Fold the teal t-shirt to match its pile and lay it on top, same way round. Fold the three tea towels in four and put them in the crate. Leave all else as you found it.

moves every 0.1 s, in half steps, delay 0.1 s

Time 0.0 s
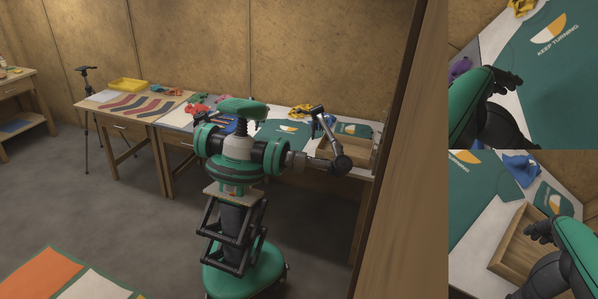C532 R619741673500600501546499589096t515488623i521606624m504606625r487607622l472604602e628737581 L543753730501600500454500411096t515512623i521394624m504394625r488393622l472396602e450733718

hold
B502502496
B507508485
B514516469
L499502504 B520524455
B526530443
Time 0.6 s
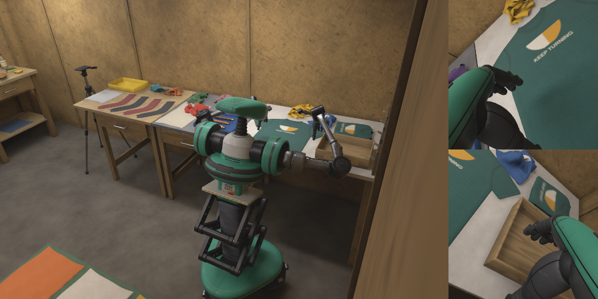C532 R621741670501600501553499585096t515488623i521606624m504606625r487607622l472604602e623737578 L550753733501600500447501415096t515512623i521394624m504394625r488393622l472396602e456733728

B531535433
B535538425
B536539422
B536538423
B534537428
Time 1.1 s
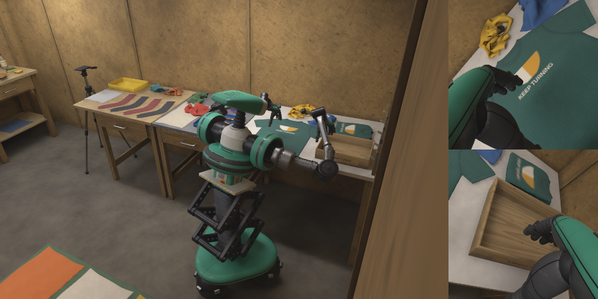C532 R627741661501600500573499569096t515488623i521606624m504606625r487607622l472604602e606737571 L574753740501600500427500431096t515512623i521394624m504394625r488393622l472396602e483733758

B530533436
B524527447
B517520461
B510513476
hold
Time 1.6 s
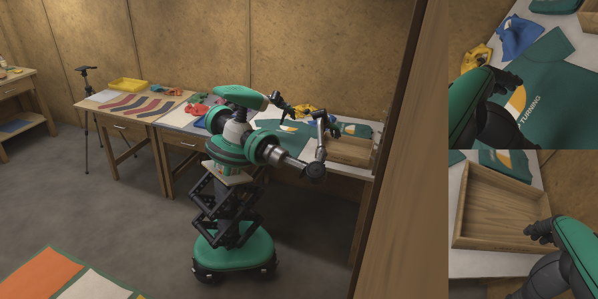C532 R631741655501600500583499555096t515488623i521606624m504606625r487607622l472604602e594737569 L591754741500600500417500444096t515512623i521394624m504394625r488393622l472396602e504733774

hold
hold
hold
hold
hold
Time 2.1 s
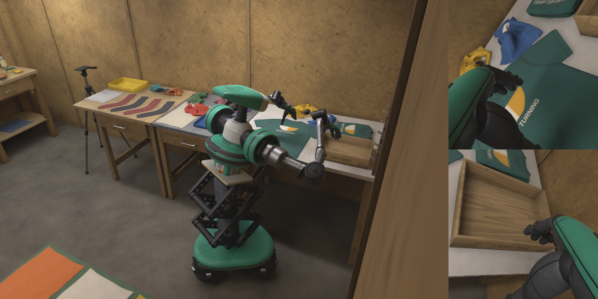C532 R630741654501600500583499555096t515488623i521606624m504606625r487607622l472604602e594737569 L591753741501600500417500445096t515512623i521394624m504394625r488393622l472396602e505733775

R499498499
hold
hold
hold
L499504513501506501500t500496501i500504501m500504500r500505500l500503502
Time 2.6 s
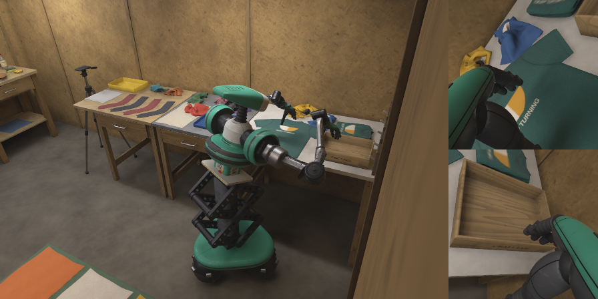C532 R630741654501600500583499555096t515488623i521606624m504606625r487607622l472604602e594737569 L591753740501600500417500445096t515512623i521394624m504394625r488393622l472396602e504733775

L497508528503512500500t500490501i500510501m500510500r500510500l500507504
L496514547506522500500t500489501i500512501m500512500r500512500l500509505
L495516559506528500500t500488500i500512500m500512500r500512500l501509504
L495518568507530501500t500488500i500511500m500512500r500512500l501510504
L495520568507530501500t500496500i500501500m500501500r500506500l500505502
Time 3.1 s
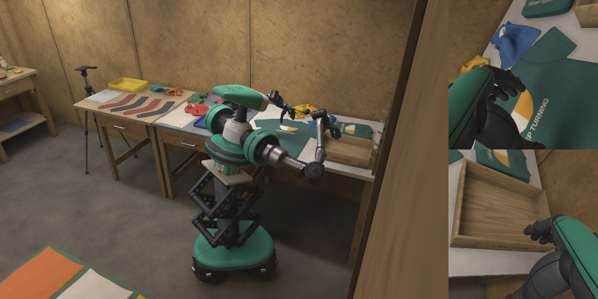C532 R630741654501600500583499555096t515488623i521606624m504606625r487607622l472604602e594737569 L590757753500600504408502461071t515497624i521411625m504409625r488410622l473407608e495735778

L496520566508530500500t500485500i500507500m500505500r500505500l500506501
L496520566508530500500t500497500i500503500m500504500
L496518566508530500500t500491500m500504500l500502500
L493520566507530501500t501482497i500510499m500507499r500501500
L493520566507530501500t500503500i500500499m500501500
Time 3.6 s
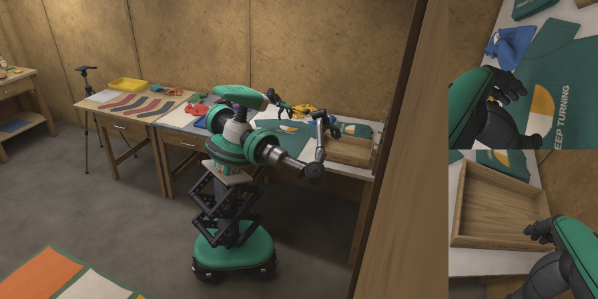C532 R630741654501600500583499555096t515488623i521606624m504606625r487607622l472604602e594737569 L589762770501599511401502487052t515484624i521417625m504415625r488414622l473416611e485737779

L496520566507530501500i500498500e475498503
L496518566508530500500
L495518568508530500500
L493520566508530500500
L495520568508530500500
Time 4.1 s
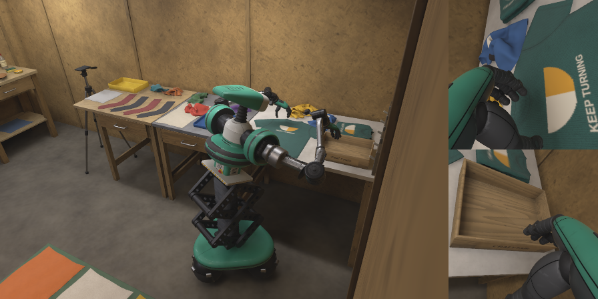C532 R630741654501600500583499555096t515488623i521606624m504606625r487607622l472604602e594737569 L588767787504598518401501514060t515491625i521415625m504416625r488415622l473416611e481738780

L495520565507532501500
L496520566507532501500
L496520566508530500500
L495520565508528500500
L494514554507524501500
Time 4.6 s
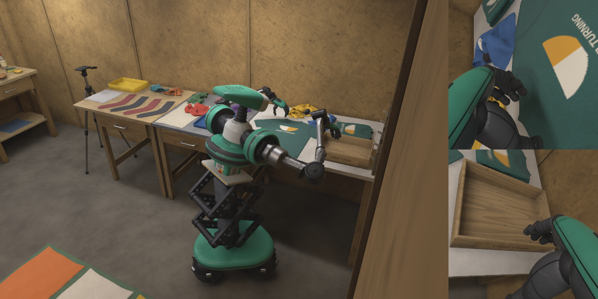C532 R630741654501600500583499555096t515488623i521606624m504606625r487607622l472604602e594737569 L587773804509597522408499540060t515491624i521415625m504416625r488415622l473416611e484740779

L496510538506518500500
L497504520503510500500
L499502507
hold
hold
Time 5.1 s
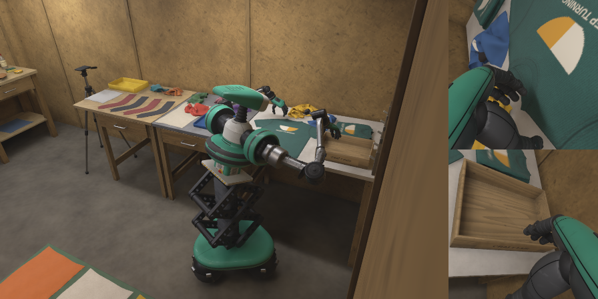C532 R630741654501600500583499555096t515488623i521606624m504606625r487607622l472604602e594737569 L587774810510597523412498547060t515491624i521415625m504416625r488415622l473416611e487740779

R499500501
R494504506500496503500
R483512514500490506500
R472522526501482507500
R456530538503474511500e503506506
R442536547503466517500e506508508
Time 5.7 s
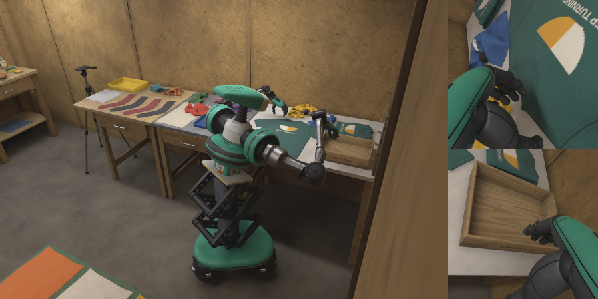C532 R626745658497600501578502562096t515488623i521606624m504606625r487607622l472604602e595739570 L587774810510597524412498547060t515491624i521415625m504416625r488415622l473416611e487740779

R427540554506460520500e507512513
R410544560507454524500e509516514
R393542563513450530500e507518516
R379534565518450535500e507522518
R363522567526450542500e507524521
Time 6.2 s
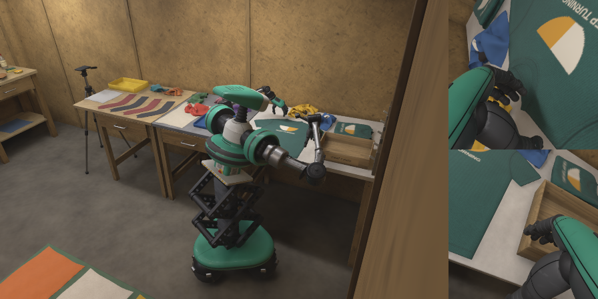C532 R603755672476597501547511588096t515488623i521606624m504606625r487607622l472604602e597743574 L587774810510597524412498547060t515491624i521415625m504416625r488415622l473416611e487740779

R355504567531452548500e509526523
R353482565538458555500e509528525
R360456561543468565500e507530527
R373432557543478573500e506530525
R394412553541488578500e504528527
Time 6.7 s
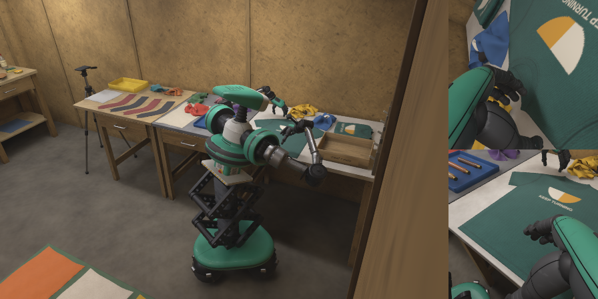C532 R565751688433573511510495599096t515488623i521606624m504606625r487607622l472604602e599750581 L587774810510597524412498547060t515491624i521415625m504416625r488415622l473416611e487740779

R421398551537498582500e503528528
R449392551531506588500e503530531
R476394552524512592500e502532533
R503404557514518596500e500534534
R527420561503524596500e499532535
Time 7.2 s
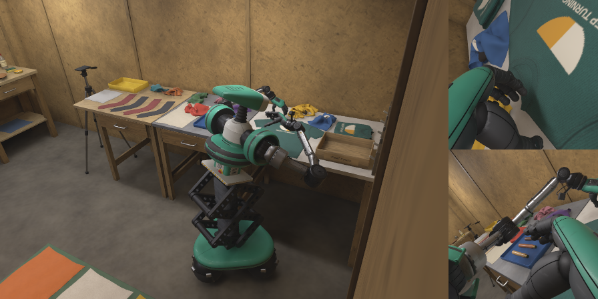C532 R549723702403505524522479595096t515488623i521606624m504606625r487607622l472604602e600757590 L587774810510597524412498547060t515491624i521415625m504416625r488415622l473416611e487740779

R547448566492528596500e497532537
R558482572478528596500
R562520579465528595500e494534540
R555556580452526593500e494532542
R541594580437520595500e494528545
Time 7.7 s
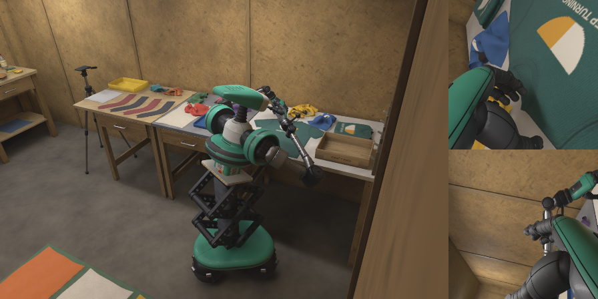C532 R562714721436442550545524586096t515488623i521606624m504606625r487607622l472604602e599765600 L587774810510597524412498547060t515491624i521415625m504416625r488415622l473416611e487740779

R523622576427514599500e497522551
R499638566420508606500e500512557
R480636551418504613500e506500562
R469618534421506616500e511488562
R469592520430512610500e516478561
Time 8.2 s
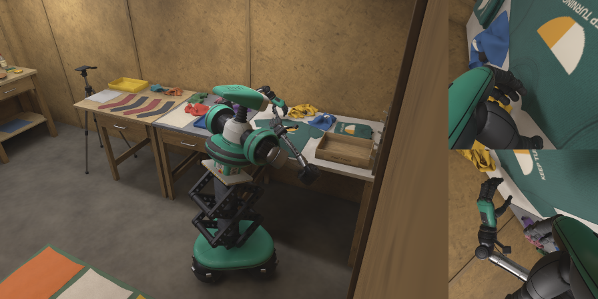C532 R566746739494459591492591541096t515488623i521606624m504606625r487607622l472604602e599768614 L587774810510597524412498547060t515491624i521415625m504416625r488415622l473416611e487740779

R470566510438518602500e516470555
R470548501444524593500e516468549
R467534496446528585500e513466547
R467528490448530578500e511466542
R466520486449530571500e510466538
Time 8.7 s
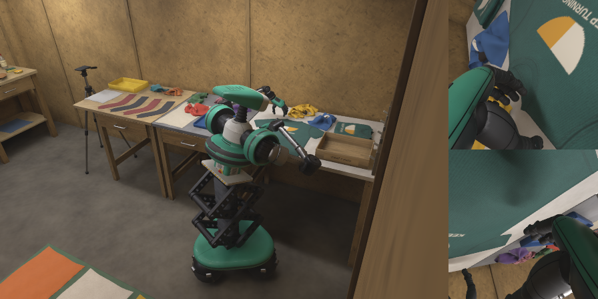C532 R559763740524519595425566506096t515488623i521606624m504606625r487607622l472604602e603760626 L587774810510597524412498547060t515491624i521415625m504416625r488415622l473416611e487740779

R465514482449530565500e509466537
R463508477448532558500e507466535
R462506473448532552500e506468534
R462502470451532547500e504468530
R463496472452530543500e503470528
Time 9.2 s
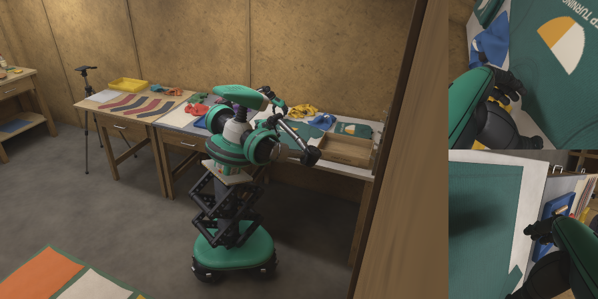C532 R550768733524570567403522511096t515488623i521606624m504606625r487607622l472604602e604752634 L587774810510597524412498547060t515491624i521415625m504416625r488415622l473416611e487740779

R466492472455530537500e501470527
R467490470455528531500e501472524
R469488472459526527500e499474521
R472486475462524524500e499476518
R476488476466520520500e499480516
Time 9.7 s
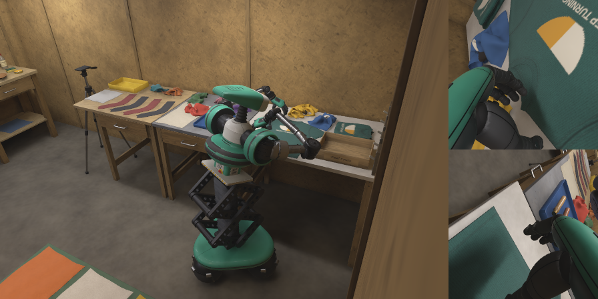C532 R542767724512595529405503531096t515488623i521606624m504606625r487607622l472604602e604745640 L587774810510597524412498547060t515491624i521415625m504416625r488415622l473416611e487740779

R479488479470518516500e499482516
R482488482473516513500e499484513
R484488484476514510500e499486513
R487490487482510507500e499488510
R490492490487508504500
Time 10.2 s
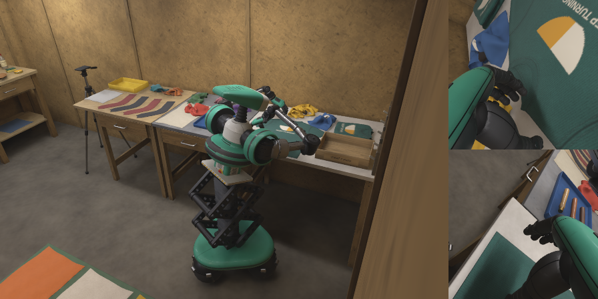C532 R537765718503600504411501545096t515488623i521606624m504606625r487607622l472604602e604741643 L587774810510597524412498547060t515491624i521415625m504416625r488415622l473416611e487740779

R494494494492506503500
hold
hold
Rm500499500
R500506500t500506501i500494501m500494500r500494500l500496502 L500502500
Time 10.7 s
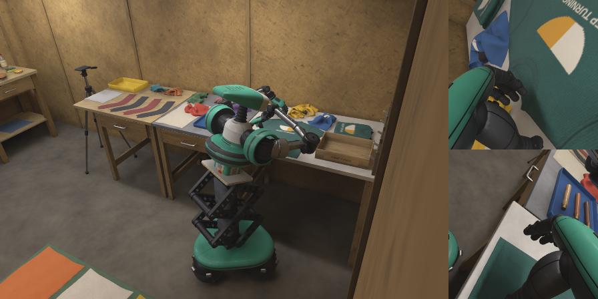C532 R536764717502600499412502548096t515488623i521606624m504606625r487607622l472604602e604740644 L587774810510597524412498547060t515491624i521415625m504416625r488415622l473416611e487740779

R500514500t500511501i500489501m500488500r500488500l500491504 L500506500
R499522499t500511501i500488501m500488500r500488500l500492504 L500510500
R499528499t500513500i500488500m500488500r500488500 L500512500
R500530500t500509500i500493500r500494500l501495503 L500514500
R501532499t500509500m500498500r500494500l501493503 L499516499
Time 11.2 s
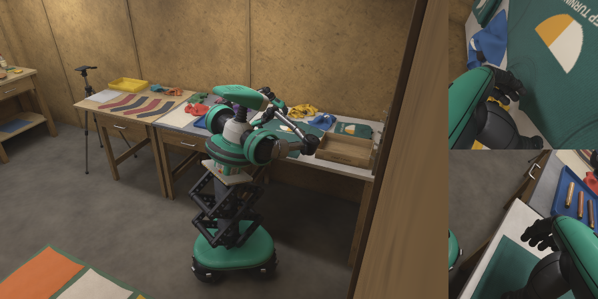C532 R536770717502600499412502548070t515504624i521589625m504590625r488591622l472595607e604743643 L587777810510597524412498547060t515491624i521415625m504416625r488415622l473416611e487741778

R501530499t500502500m500498500r500498500l501492502 L499514499
R500532500t500502500i500499500m500499500r500495500l500495501 L500514500503502500500
R499532499t500513500i500493500m500495500 L500514500
R500532500t500502500i500498500m500498500r500498500 L500516500
R500530500t500505500i500497500m500498500r500499500 L499514499
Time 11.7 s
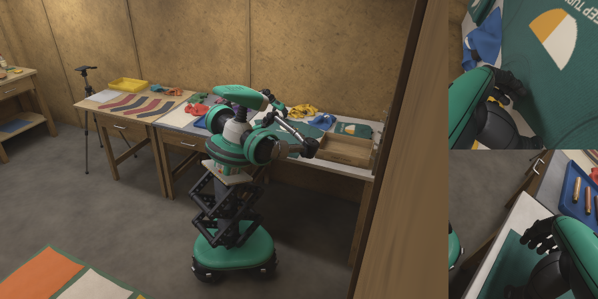C532 R536778717502600499412502548056t515515625i521584625m504586625r488585622l473587609e603748641 L587781810510596525412497548060t515491624i521415625m504416625r488415622l473416611e487742778

R500530500501500501500t500495500m500498500 L500514500
R500524500 L500510500
R499518499 L500508500
R499510499t500498500
Ri500501500
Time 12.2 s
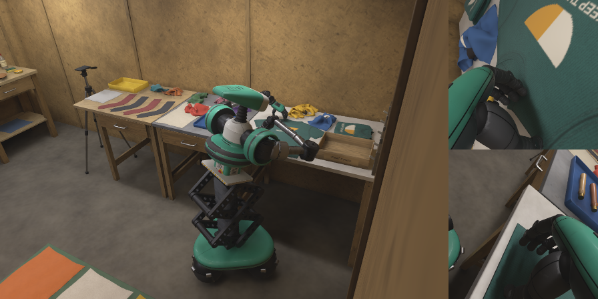C532 R536784717501600499412501548059t515510625i521584625m504585625r488585622l473587609e603751640 L587783810510596525412497548060t515491624i521415625m504416625r488415622l473416611e487743778

hold
R500498500
hold
hold
R500498500
hold
R500498500
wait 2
L500502500
R500504500 L499504499
R500506500 L499506499
